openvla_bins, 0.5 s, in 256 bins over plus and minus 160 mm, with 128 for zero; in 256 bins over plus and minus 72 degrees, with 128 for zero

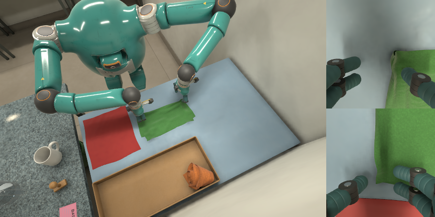R -125 27 872, 0 33 94, 40 87 -30, 30, tips 0 -24 145, 12 23 146, -12 23 147. L 96 -74 907, 0 31 95, 38 88 -29, 49, tips 0 34 145, 12 -32 147, -12 -32 146. Base. Camera 833, -5 -45 -89

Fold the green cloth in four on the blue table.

156 186 90 107 136 125 62 128 128 128 128 128 128 128 128 128 128 150 109 123 153 180 97 128 128 128 128 128 128 128 128 128 128 128 128
